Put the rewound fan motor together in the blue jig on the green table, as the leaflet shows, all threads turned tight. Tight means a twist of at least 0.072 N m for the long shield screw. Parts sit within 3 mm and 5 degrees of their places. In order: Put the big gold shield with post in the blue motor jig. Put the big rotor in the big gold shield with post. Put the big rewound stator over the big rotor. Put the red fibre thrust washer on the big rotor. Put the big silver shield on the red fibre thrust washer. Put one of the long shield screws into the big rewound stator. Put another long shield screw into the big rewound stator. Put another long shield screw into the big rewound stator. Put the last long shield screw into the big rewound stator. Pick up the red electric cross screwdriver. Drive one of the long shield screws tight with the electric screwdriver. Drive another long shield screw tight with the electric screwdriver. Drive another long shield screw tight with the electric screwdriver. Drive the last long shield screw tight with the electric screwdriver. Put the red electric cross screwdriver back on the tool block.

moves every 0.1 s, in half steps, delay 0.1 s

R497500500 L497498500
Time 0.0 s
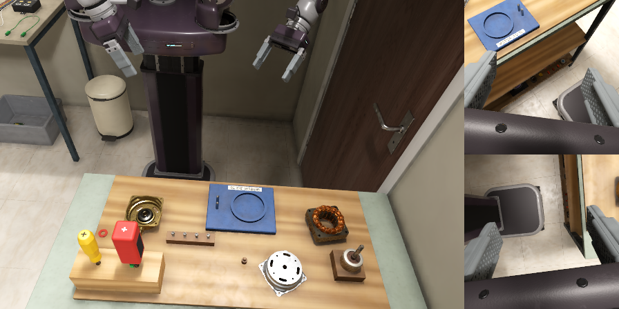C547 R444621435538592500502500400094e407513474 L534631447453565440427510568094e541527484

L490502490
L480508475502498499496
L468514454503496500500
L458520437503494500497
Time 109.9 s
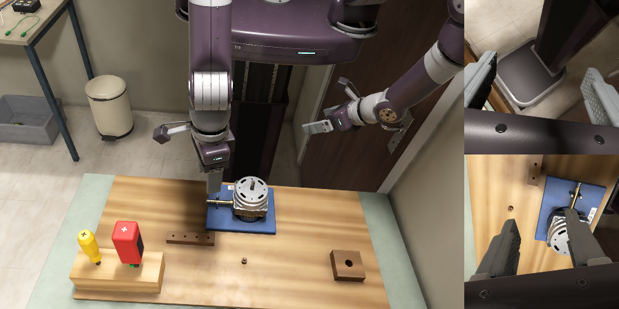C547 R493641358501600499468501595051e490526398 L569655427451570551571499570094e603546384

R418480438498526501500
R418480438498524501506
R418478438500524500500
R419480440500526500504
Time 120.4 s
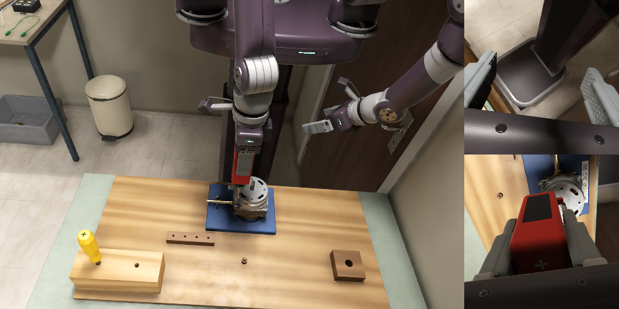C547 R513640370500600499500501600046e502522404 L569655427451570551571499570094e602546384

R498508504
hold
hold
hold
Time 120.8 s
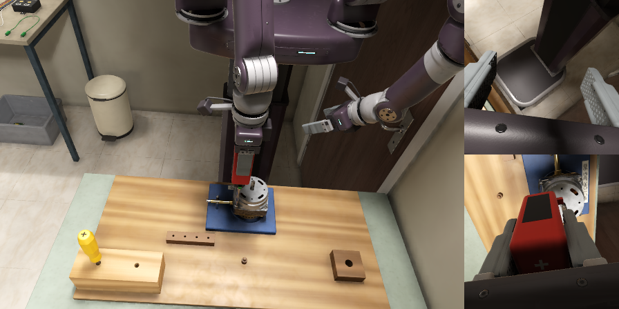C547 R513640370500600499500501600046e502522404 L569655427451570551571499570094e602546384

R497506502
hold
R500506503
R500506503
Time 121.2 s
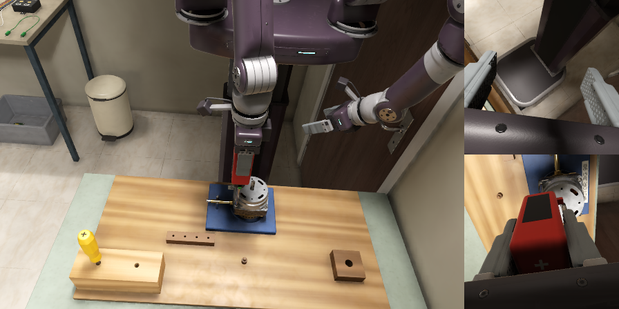C547 R513640370500600500500500600046e502522404 L569655427451570551571499570094e602546384

hold
hold
R498508504
hold
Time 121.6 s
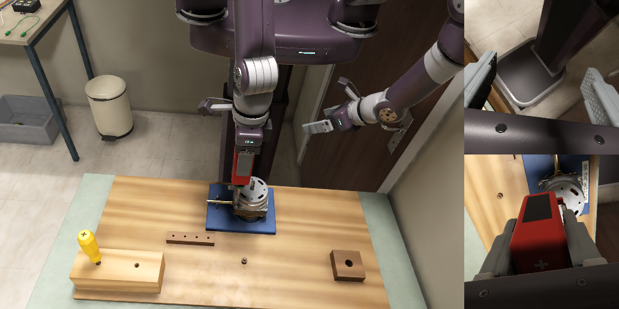C547 R513640370500600499500501600046e503522404 L569655427451570551571499570094e602546384

R498504504
hold
R497506502
hold
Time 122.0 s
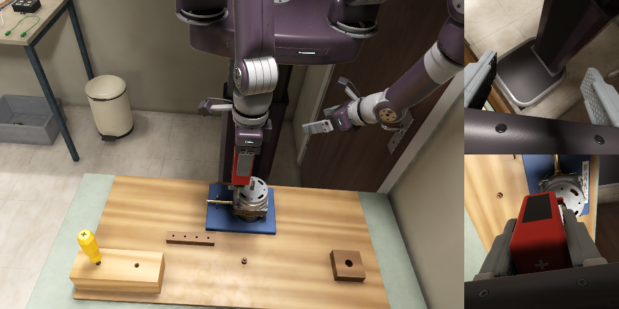C547 R513640370500600499499501600046e503522404 L569655427451570551571499570094e602546384

R498506504
hold
R498508504
hold
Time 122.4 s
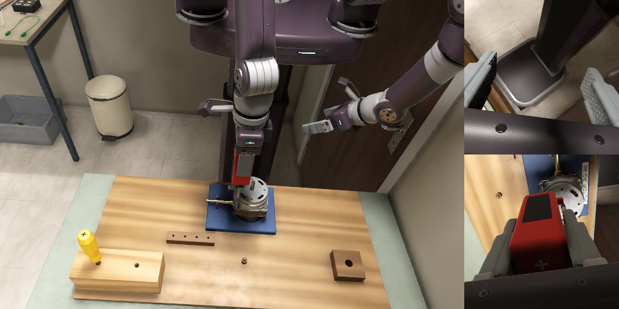C547 R513640370499600500497500600046e503522403 L569655427451570551571499570094e602546384

R498506504
hold
hold
hold
R498504504499494498500
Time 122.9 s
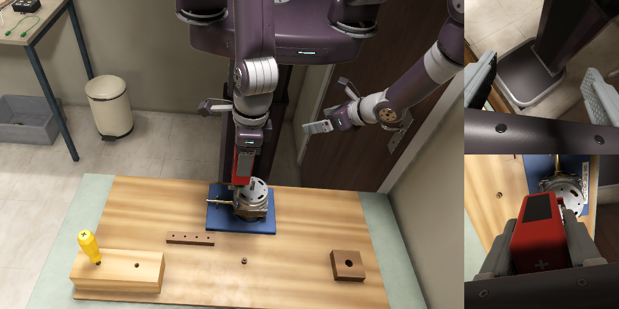C547 R513640370499600500498500600046e503522404 L569655427451570551571499570094e602546384

R498500504499486498500
R498498504500484500500
R500492503500488500500
R500472503
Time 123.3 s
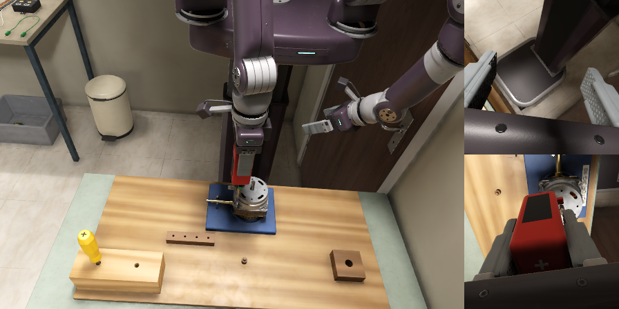C547 R513640370500600499490501599046e502522404 L569655427451570551571499570094e602546384

R502452503
R519444509500504500500
R539446514500510500500
R564466528500514500500
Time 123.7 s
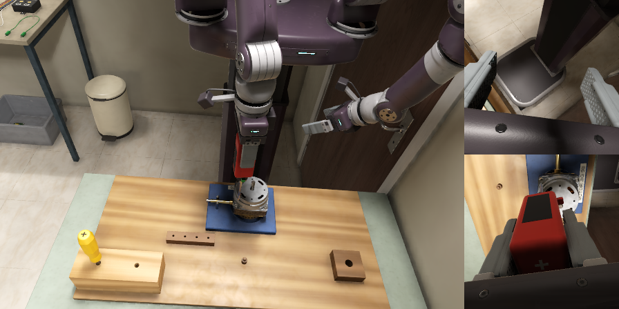C547 R515632371500600499489501599046e502516408 L569655427451570551571499570094e603546384

R579488543502516499500
R568498565502512499500
R545500578
R523514564500502497500
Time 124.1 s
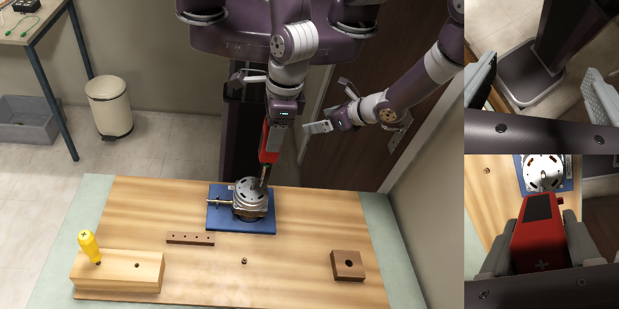C547 R529628380499600499499501600046e509513415 L569655427451570551571499570094e602546384

R509530538
R501538516
R500534503
R500520500
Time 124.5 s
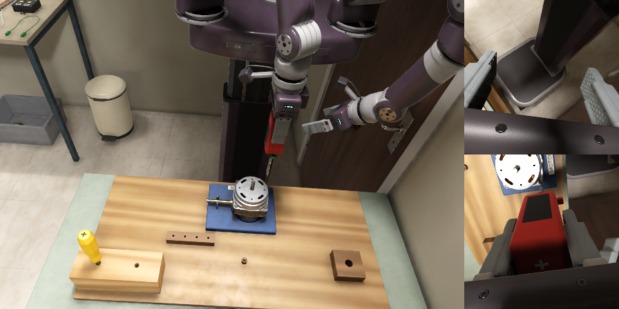C547 R533634389500600499500501600046e513516417 L569655427451571551571499570094e602546384

R500504503
hold
hold
hold
